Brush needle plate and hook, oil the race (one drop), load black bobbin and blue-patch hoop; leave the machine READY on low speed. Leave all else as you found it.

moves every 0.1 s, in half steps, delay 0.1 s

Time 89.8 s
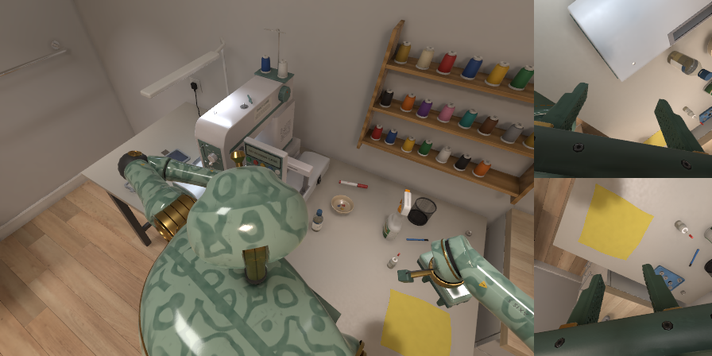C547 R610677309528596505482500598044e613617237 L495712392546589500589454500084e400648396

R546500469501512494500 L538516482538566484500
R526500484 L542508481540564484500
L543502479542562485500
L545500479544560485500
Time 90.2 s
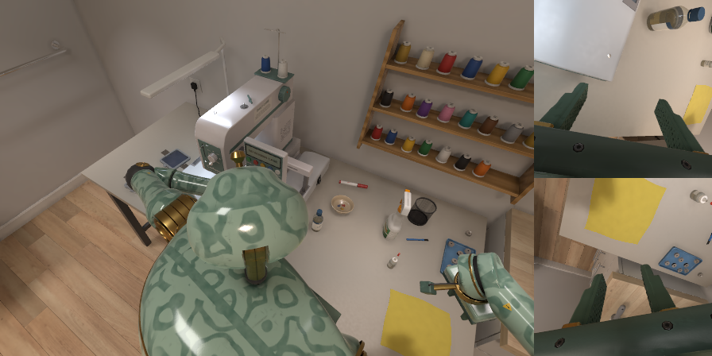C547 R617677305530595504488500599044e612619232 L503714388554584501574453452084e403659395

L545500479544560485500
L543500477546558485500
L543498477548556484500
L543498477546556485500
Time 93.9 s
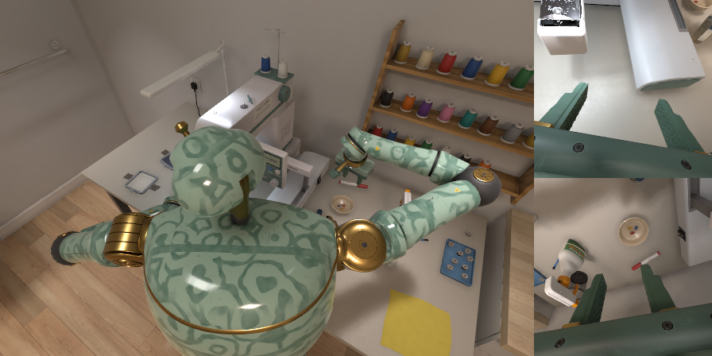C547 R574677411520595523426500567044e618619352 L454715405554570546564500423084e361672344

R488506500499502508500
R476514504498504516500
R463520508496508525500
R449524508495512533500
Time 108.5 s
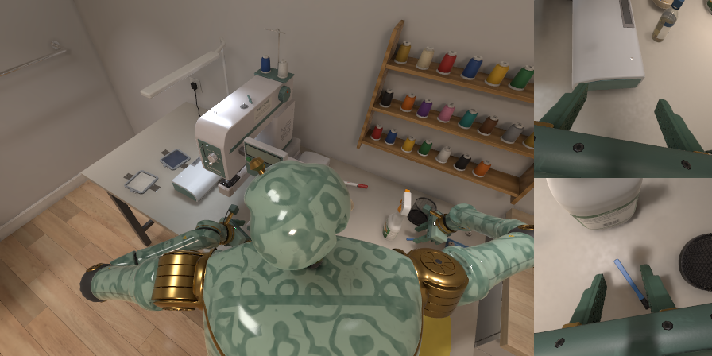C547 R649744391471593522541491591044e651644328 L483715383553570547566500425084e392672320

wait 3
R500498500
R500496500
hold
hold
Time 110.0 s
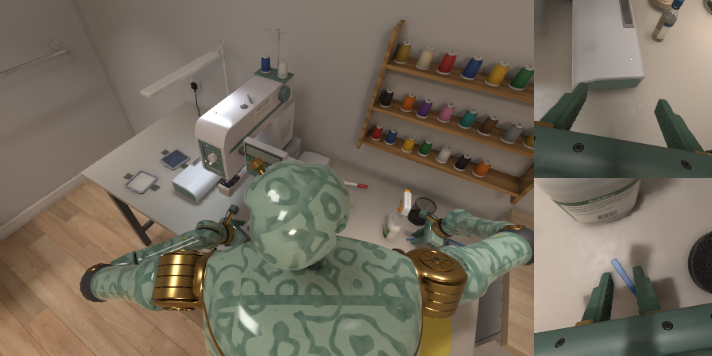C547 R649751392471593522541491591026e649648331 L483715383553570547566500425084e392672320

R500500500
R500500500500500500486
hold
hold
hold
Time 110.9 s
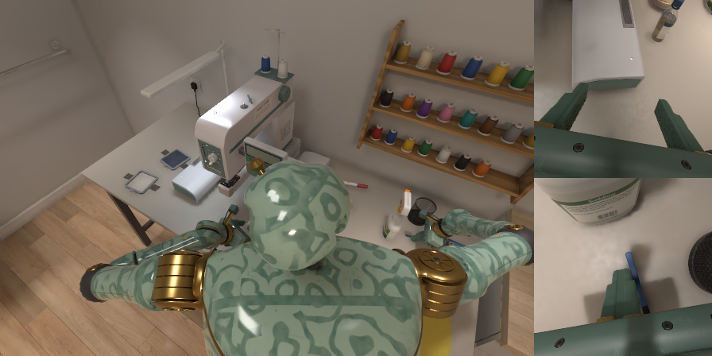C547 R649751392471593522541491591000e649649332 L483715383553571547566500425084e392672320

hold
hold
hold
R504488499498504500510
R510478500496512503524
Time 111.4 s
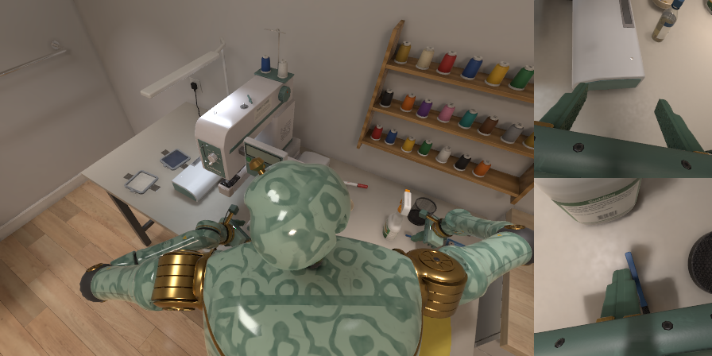C547 R649751392471593522542492591000e650648331 L483715383553570547566500425084e392672320

R523482503492524503500
R531494505488534504506e498508498
R525506506490530504500e496518503
R516516502494520503500e493518507
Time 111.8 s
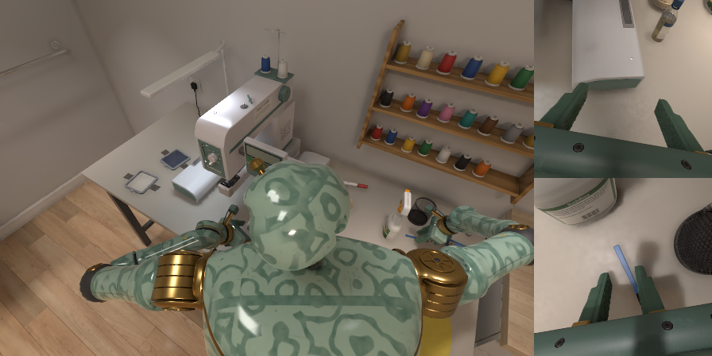C547 R655748393473594522559498581030e649649331 L483715383553570547566500425084e392672320

R506518501e493518507
R502516500e494516503
R500510498
R500504498500500500483
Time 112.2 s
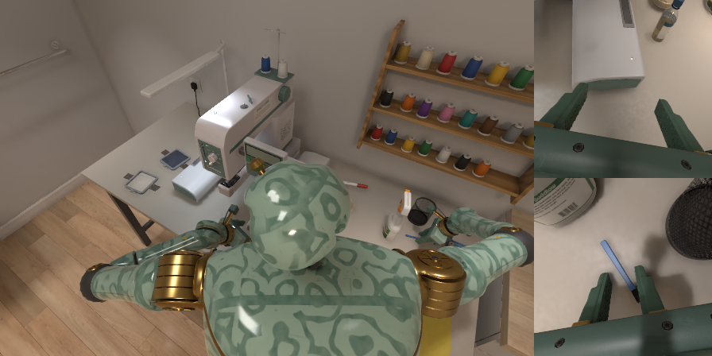C547 R656752393473594522563500577030e648652332 L483715383553570547566500425084e392672320

R500500500
hold
hold
R500500500500500500487
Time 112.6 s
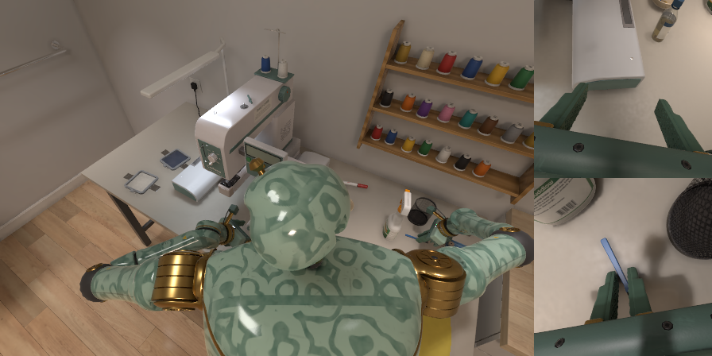C547 R656752393473594522564500577013e648652332 L483715383553570547566500425084e392672320

hold
hold
hold
R501492496500492500500
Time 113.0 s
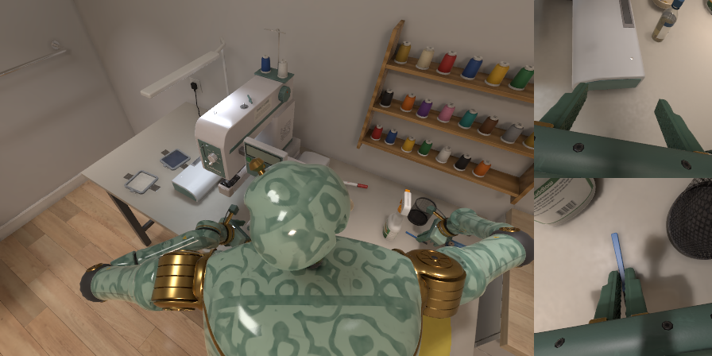C547 R656752393473594522564500577007e648652332 L483715383553570547566500425084e392672320

R502486488500482498500
R505486477500468498500
R505492469500456500500
R509498464500450500500
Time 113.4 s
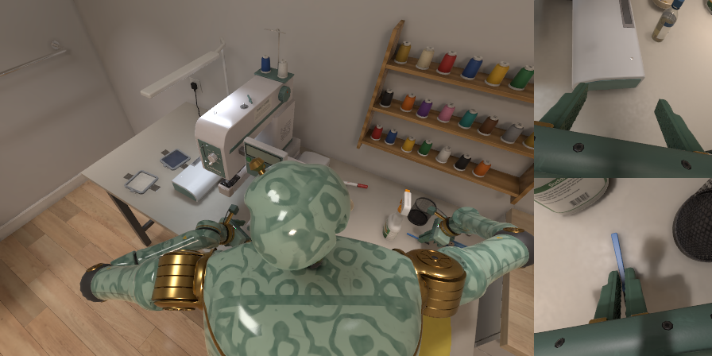C547 R657749388470594515544500590007e649651331 L483715383553570547566500425084e392672320

R510502462500448500500
R509504464500450500500
R507506467500454500500
R504508475500466500500
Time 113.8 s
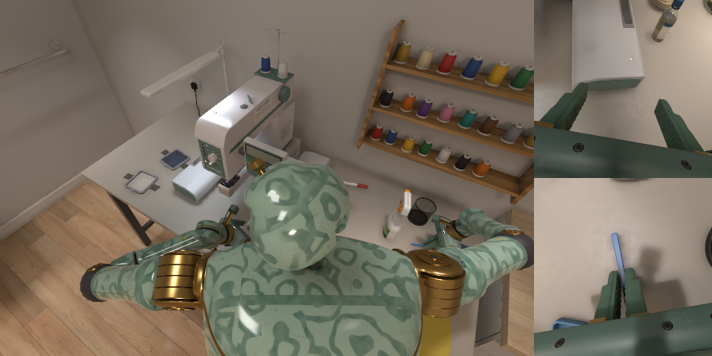C547 R659750380466594503507500600007e648653331 L483715383553570547566500425084e392672320

R503510483500480500500
R501506492500490500500
R500500498500498500511
hold
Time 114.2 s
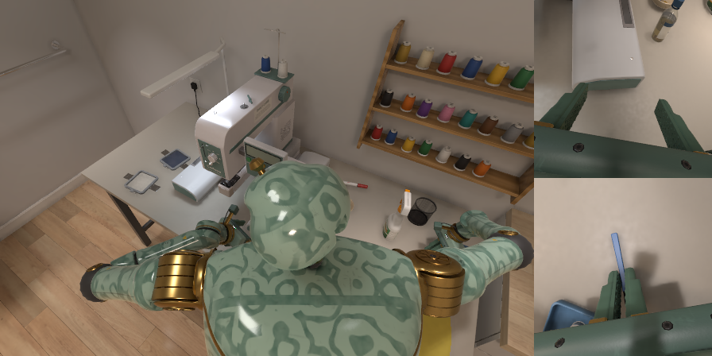C547 R659752378465594499497500600018e648655331 L483715383553570547566500425084e392672320

hold
hold
R500498500500500498504
R496488499501498492500
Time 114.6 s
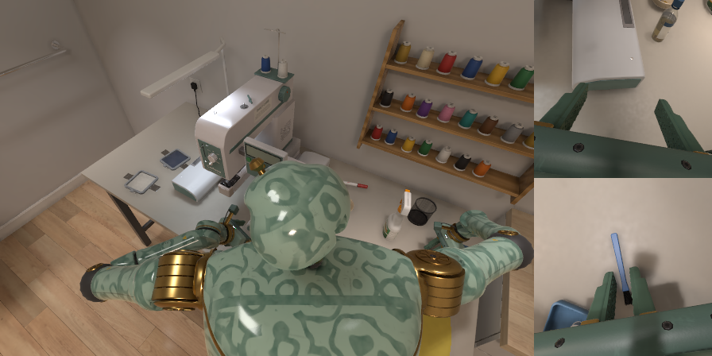C547 R659751378466594499498500600022e648654331 L483715383553570547566500425084e392672320

R488478498500494484515
R473478494501490469500
R463480494504488459507
R463484496504490463500
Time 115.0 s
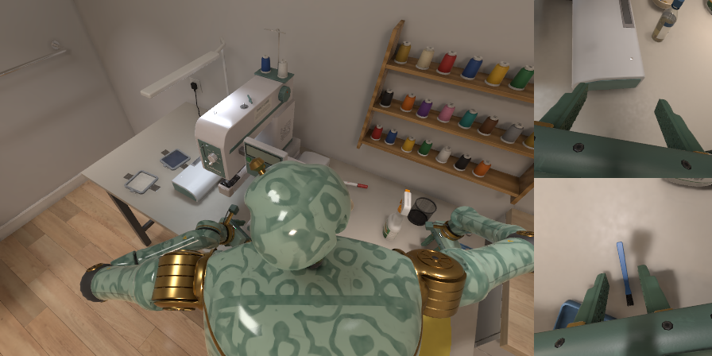C547 R654747377487599499491500600044e652645325 L483715383553570547566500425084e392672320

R473490498504492473500
R488494500502494486500
hold
hold
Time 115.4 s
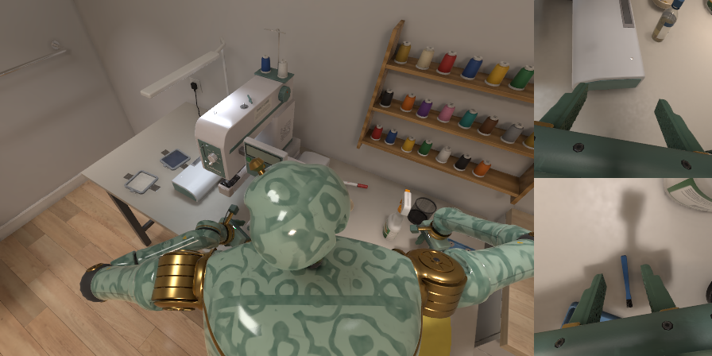C547 R650746377500600500487500599044e653643323 L483715383553570547566500425084e392672320

hold
R496516501500508500478
R494532501500514500476
R494532501500510500500
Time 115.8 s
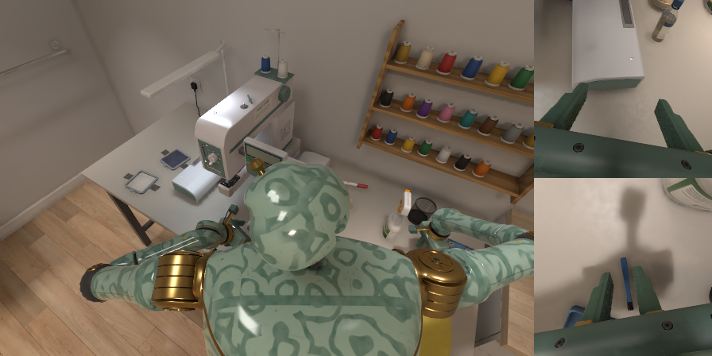C547 R650749377500600500492500600020e652645325 L483715383553570547566500425084e392672320

R498522500500506500500
R500510500
R500504498500500500500
hold
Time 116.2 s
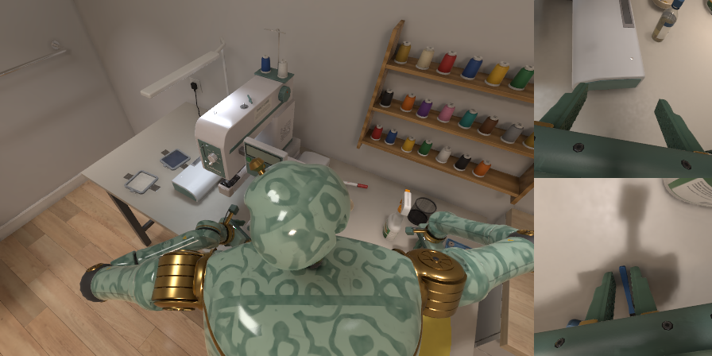C547 R649753377500600500494500600020e651647327 L483715383553570547566500425084e392672320

hold
R500498500500500500480
hold
hold
hold
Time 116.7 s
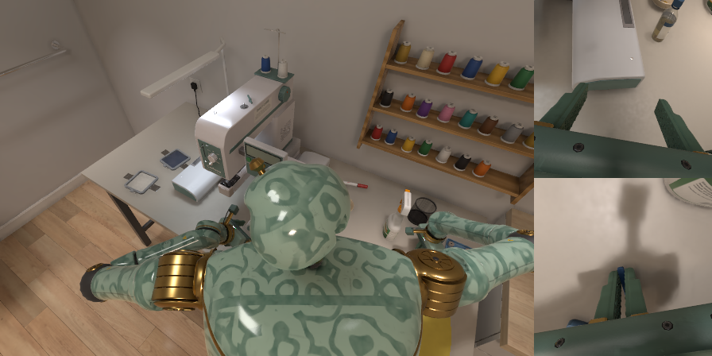C547 R649753377500600500494500600007e651647327 L483715383553570547566500425084e392672320

hold
R500492500
R500484500
R500482500
R500484500
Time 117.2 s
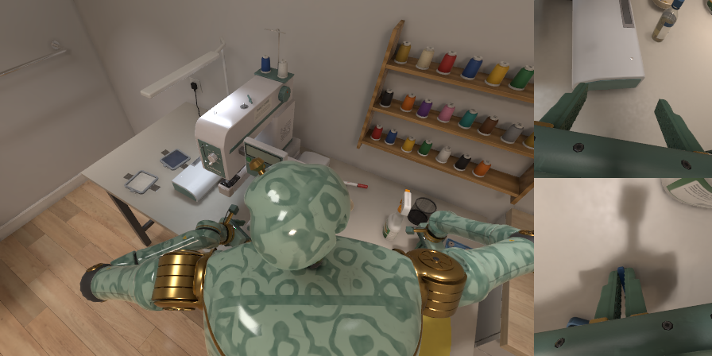C547 R649750378500600500494500600007e652645325 L483715383553570547566500425084e392672320

R500490500
hold
hold
R492476503504488501500 L519498515504488497500
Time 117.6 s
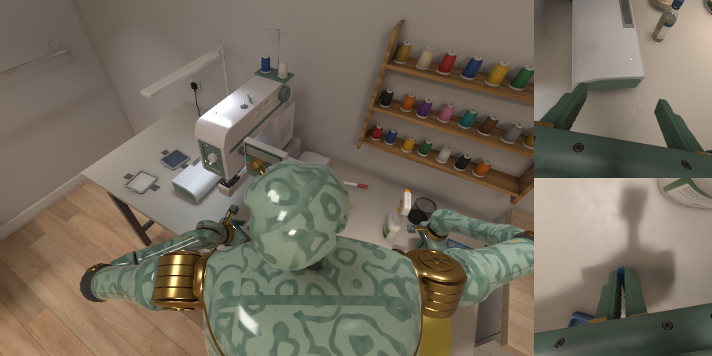C547 R649749378500600500494500600007e652645325 L483715383553570547566500425084e392672320

R483450507509476505500 L541496532509474495500
R475424508513466508500 L562492547517460493500
R470404513518456509500 L574488561521450491500
R466396513520452511500 L581486566521444489500
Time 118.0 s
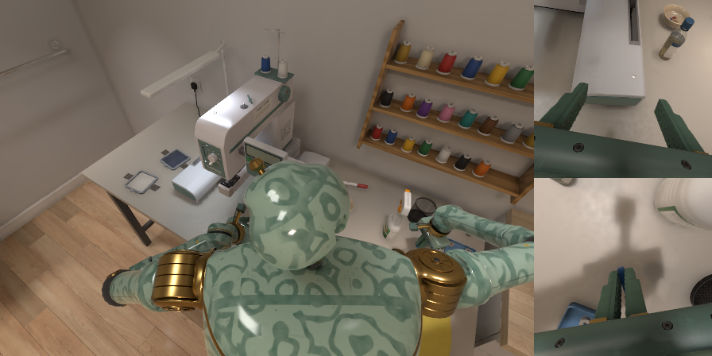C547 R645736379495600508474491596007e655638315 L494714391543563564581503442084e412694320

R463394512520450513500 L581486564521442489500
R463394512520450511500 L581486562523444490500
R461394512520450511500 L576488557521446491500
R454396515520448511500 L562490545517458491500
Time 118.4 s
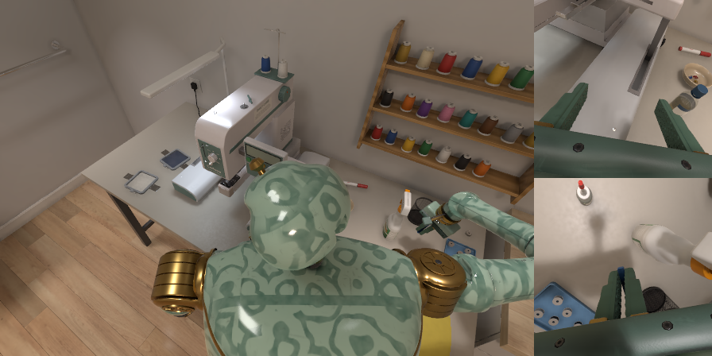C547 R636710383480596520439472574007e656633305 L514712406512548587599502485084e450708320

R444404519524446510500 L543492530511470494500
R423430526528446510500 L523496515508484497500
R404458531530448508500 L507496503
R394484537531454505500
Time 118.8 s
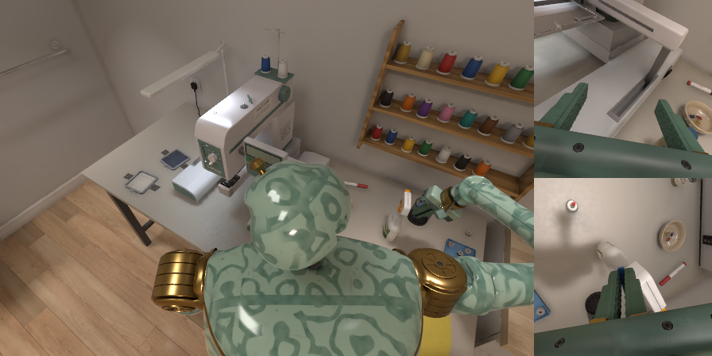C547 R623695388466590526420457542007e657632305 L520711410501542591600500499084e462708321

R392504537535458505500
R392516537537458502500 L500500500
R392520535536460500500
R394520535536462500500e489516560
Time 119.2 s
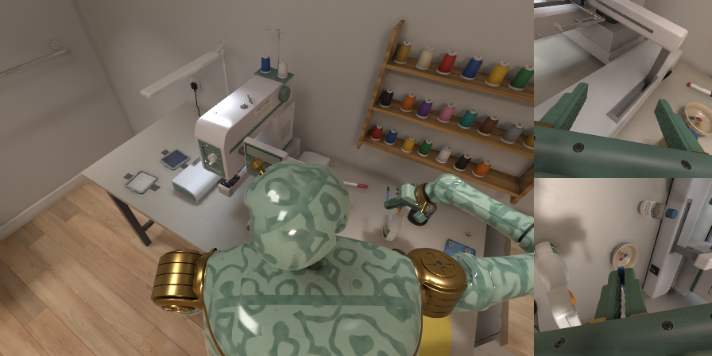C547 R596697397453580536413450496007e655636316 L520711410501542591600500499084e462708321

R400520532537464502500
R421516526531470501500
R446514516520480501500
R473506508510490500500
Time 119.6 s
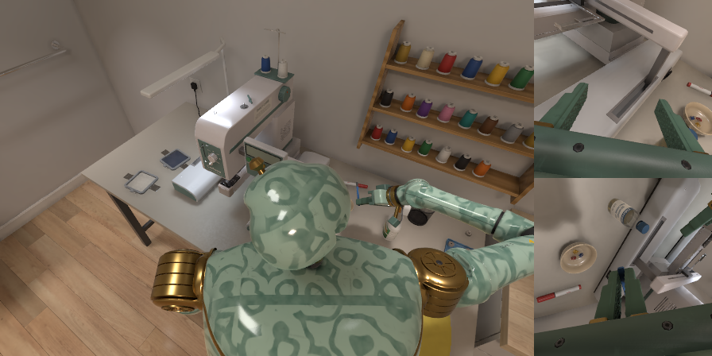C547 R580700403444572541417454468007e652640327 L520711410501542591600500499084e462708321

hold
R498500498
hold
hold
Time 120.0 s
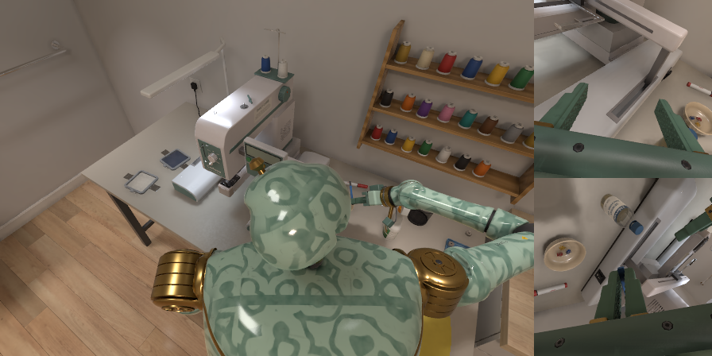C547 R577701403443571541418455464007e652640327 L520711410501542591600500499084e462708321

hold
B500503498
B499509495
B499515492
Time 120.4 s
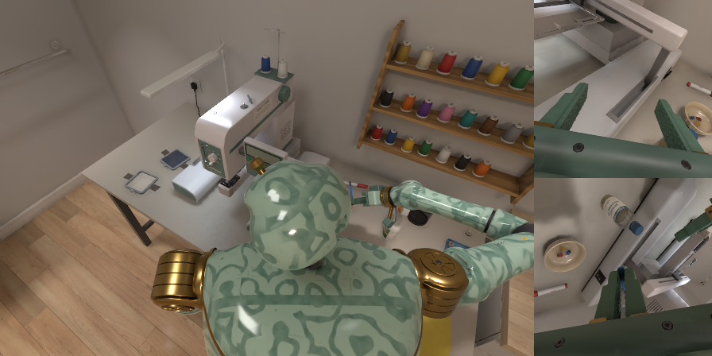C547 R577701403443571542418454465007e651640326 L519711410502542591600500498084e461708321

B498521489
B498526485
B498532482
B497537480
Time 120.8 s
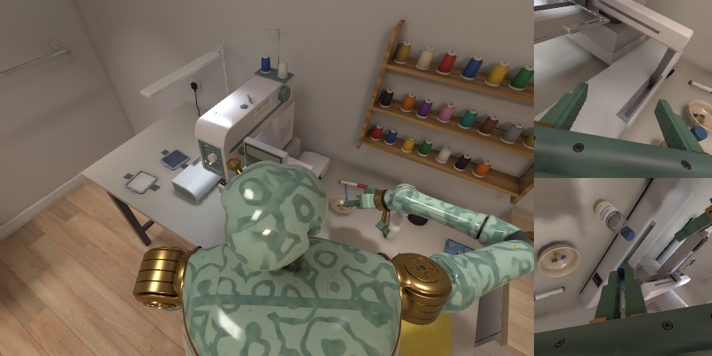C547 R570701399445571544417454469007e641640320 L513711409506542591600500494084e451708323

B497542477
B497546474
B497549472
B496553471
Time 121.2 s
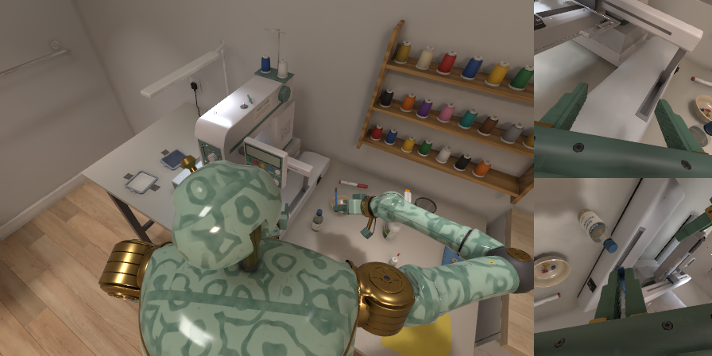C547 R557701394449571549414454476007e623640309 L500711409514542590599500485084e433708327

B496556469
B496558468
B497559467
B497561467
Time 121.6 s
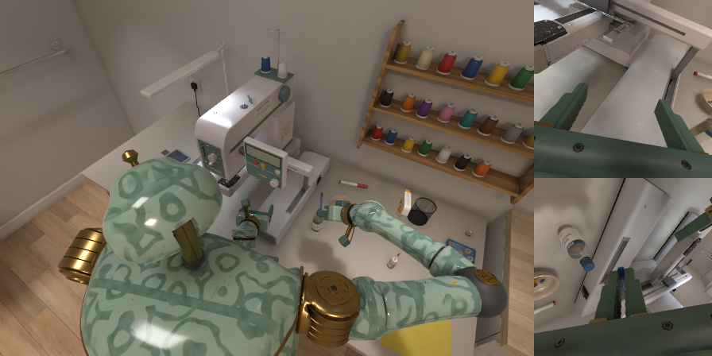C547 R542701389453571553412454484007e598640298 L488711409522542588597500476084e411708335

B496561467
B496560466
B496559467
R502500500 B496558468
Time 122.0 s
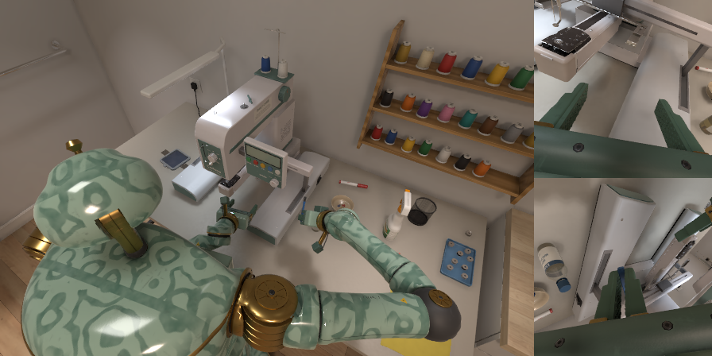C547 R525701385459571558411455493007e571640289 L473711410531542585594500466084e389708345

B497556469
B497553470
B497550472
B497546474
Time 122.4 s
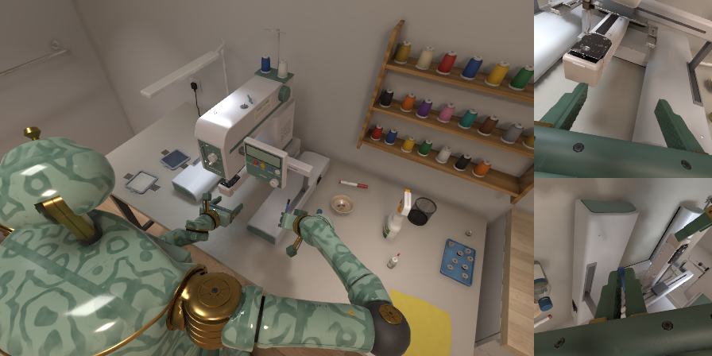C547 R510701383465571561411455501007e547640283 L460711413539542582591500458084e371708356

B497542477
B497538479
B497533482
B498527485
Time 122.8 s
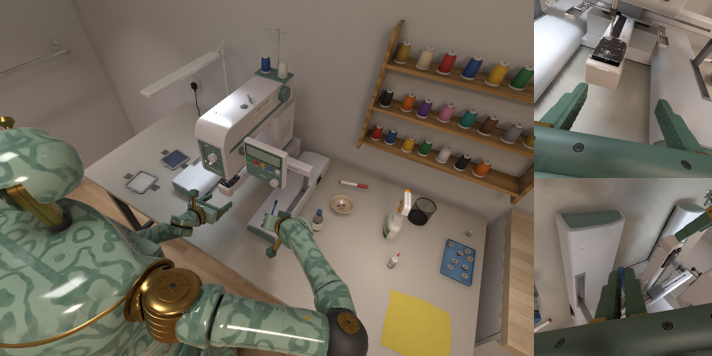C547 R499701383469571564411455507007e529640280 L451711416544542579587500452084e358708365

B499521488
B499516491
B499510495
hold
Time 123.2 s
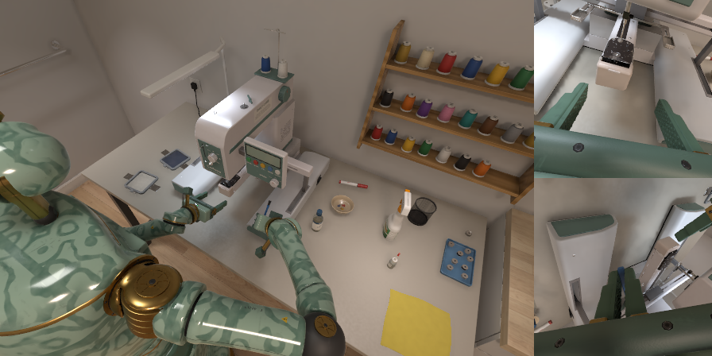C547 R494701383471571564411455510007e521640280 L447711418546542578586500449084e353708369

hold
hold
hold
hold
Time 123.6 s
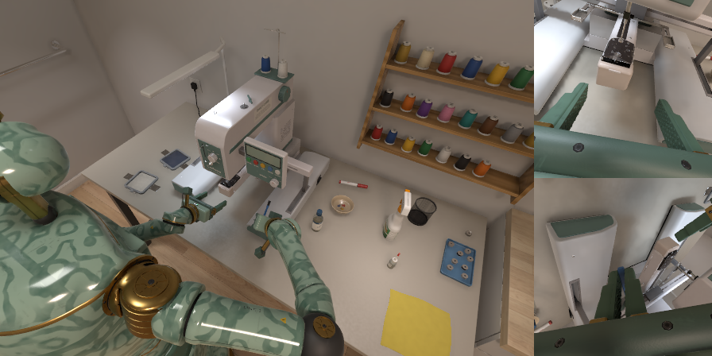C547 R494701383471571564412454510007e521640280 L448711418546542578586500449084e353708369

hold
hold
L505506517500502500500
L512514537500504500495
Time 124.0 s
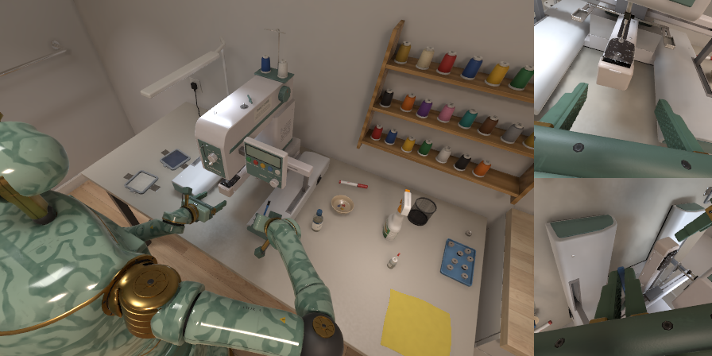C547 R494701383471571564412454510007e521640280 L448712420547542578586500448084e353708370

L519522556500506500500
L523526567500506500500
L522522561500504500500
L521516545500504500500
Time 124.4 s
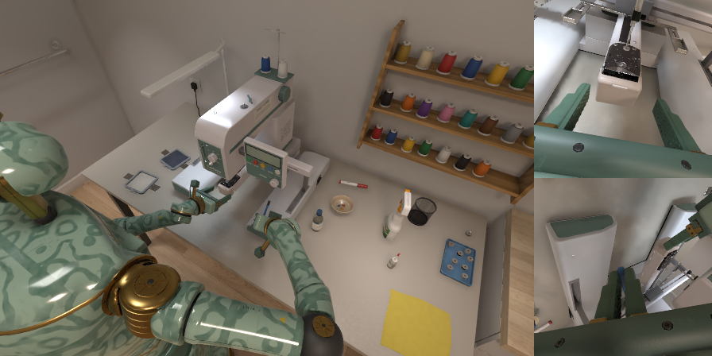C547 R494701383471571564411454510007e521640280 L453717434549542576584500446079e355705380

L519510531
L516506522
L508504511
hold
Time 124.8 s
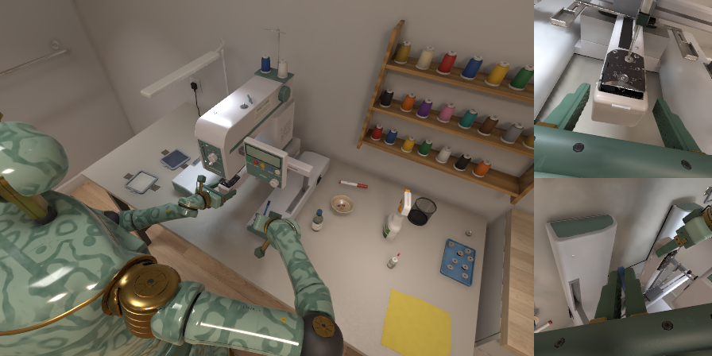C547 R494701383471571564412454510007e521640280 L456719438550542576584500445079e358703384

hold
L500498498500500500478
hold
hold
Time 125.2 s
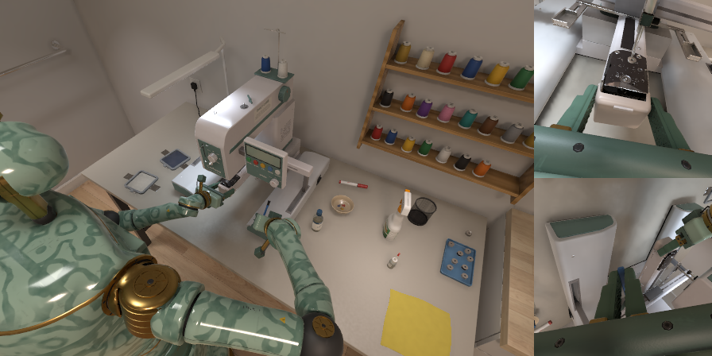C547 R494701383471571564411455510007e521640280 L455719438549542576584501446061e358703384

hold
L503500495
L498510486
L492522477
L489538471
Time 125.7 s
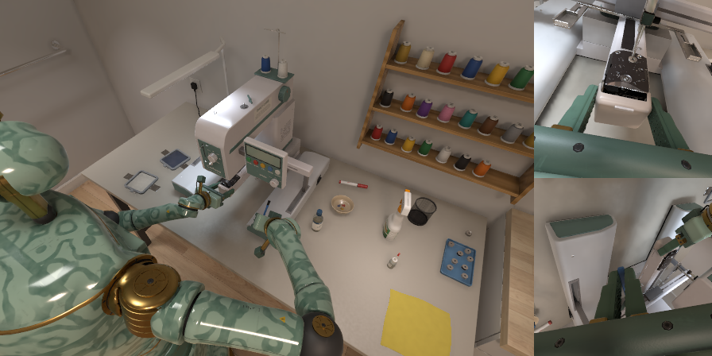C547 R494701383471571564411454510007e521640280 L454721436549540577584502446061e356704383

L493546479
L500552488
L506552497
L511546504
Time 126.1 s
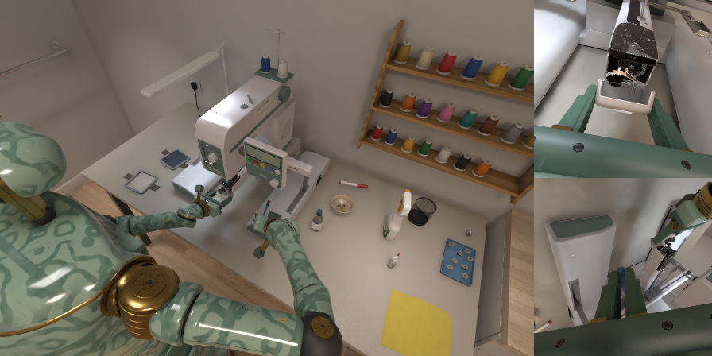C547 R494701382471571564411455510007e521640280 L452729434548540578584502446061e355705381

L513536508494504499515
L513522506
hold
hold
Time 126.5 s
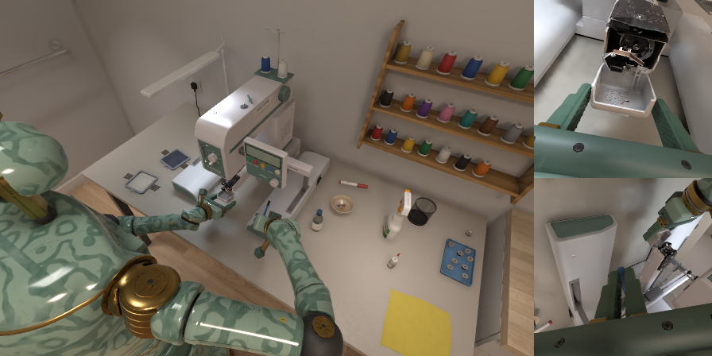C547 R495701383471571564412454510007e521640280 L454734435550542576584501445076e356704381

L498496498
L495480495
L493464493
L491454493502500498500
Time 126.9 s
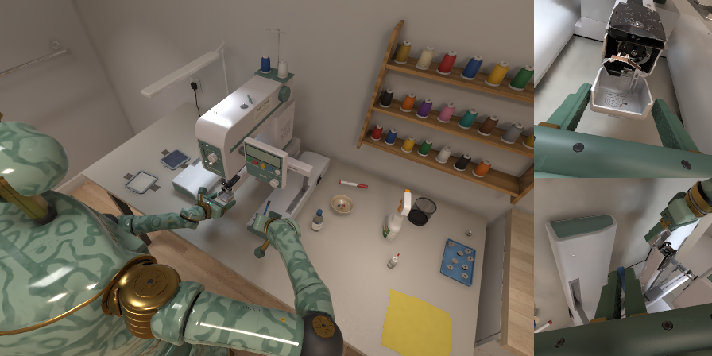C547 R494701383471571564412454510007e521640280 L454730434550542576583500445076e355705381

L489448496505500495500
L490450500509500495500
L492460501511500494500
L496478501507498495500
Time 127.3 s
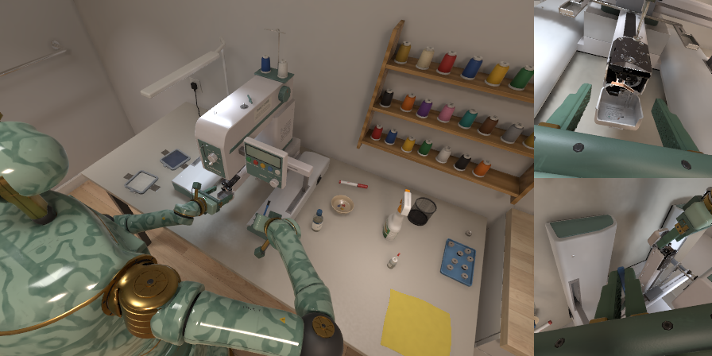C547 R494701383471571564412454510007e521640280 L452719434552535578583500445076e352705382

L498494500
hold
hold
L504502510500500500486
L507504517500500500474
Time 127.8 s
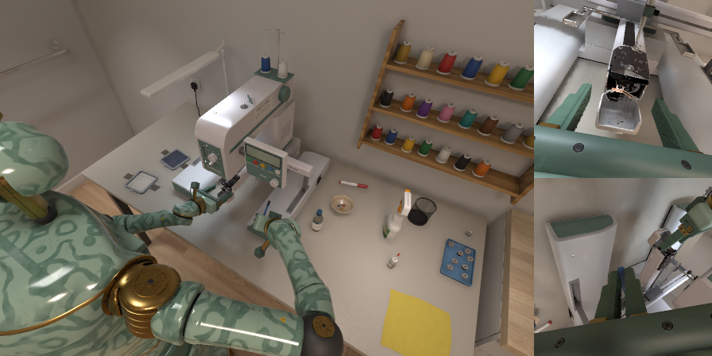C547 R494701383471571564412454510007e521640280 L452719434551534579584500445076e352705382

L507504519
L507502517
hold
L500500502500500500483
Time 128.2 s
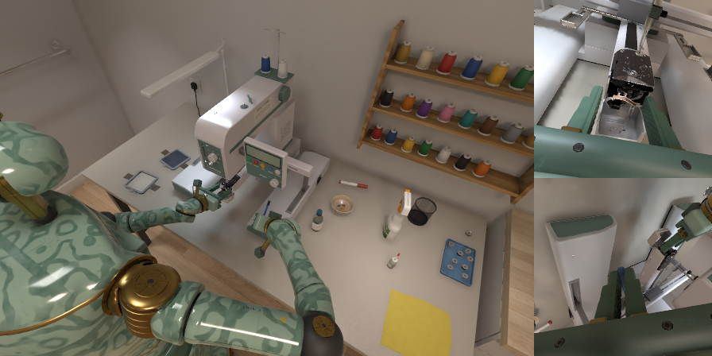C547 R494701383471571564412454510007e521640280 L453720439551534579584500445050e354704384

hold
hold
hold
L500500498500500500494
L496506490
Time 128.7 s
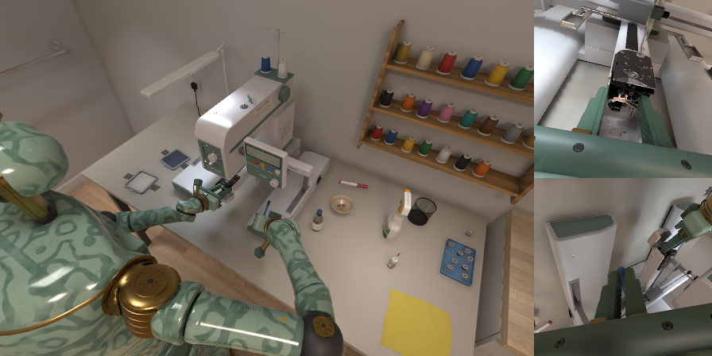C547 R494701383471571564412454510007e521640280 L453720439551534579584500445037e354704384

L491512483
L488522478
R496498499500500502500 L486530478
R485502506500504512500 L489534483
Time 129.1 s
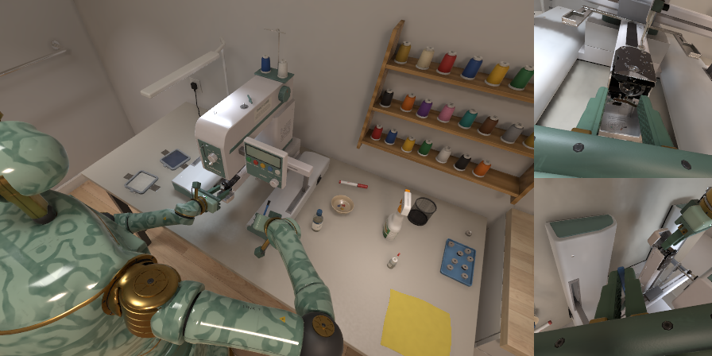C547 R494701383470570564412454510007e521640280 L452722436552532579583500445038e352705383

R470504515500506524500 L494532487
R449506524500508538500 L495524491
R436506530500512551500 L495516491494500503512
R430506533499514557500
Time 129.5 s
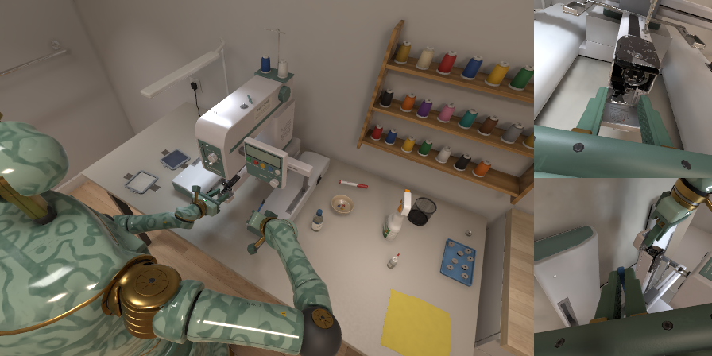C547 R482703389454558567433428517007e522644285 L451726435552534579583501445050e351705382

R430504533499514557500 L495504493
R430504533499514557500 L490492485
R435504534501514557500 L478484475500502498500
R433504537501514557500 L461474470504514497500
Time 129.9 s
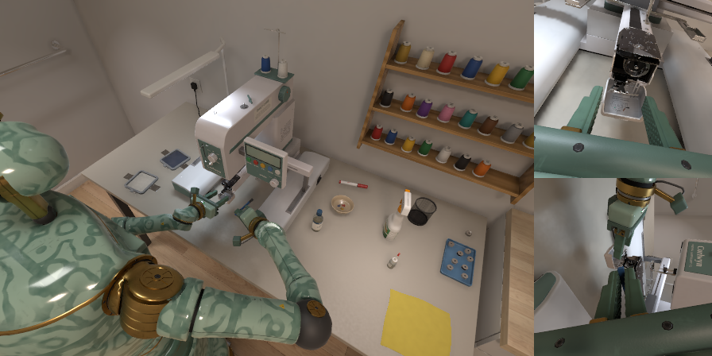C547 R468704396442539572467408522007e519658291 L448725432552534578583500444050e348706380

R431504539501512557500e447612512 L447468470505528495500
R427504552506508550500e428622521 L439464471507538493500
R427506562510504539500e414618536 L439464473507540493500
R430504570512500526500e413596552 L450472479505534495500
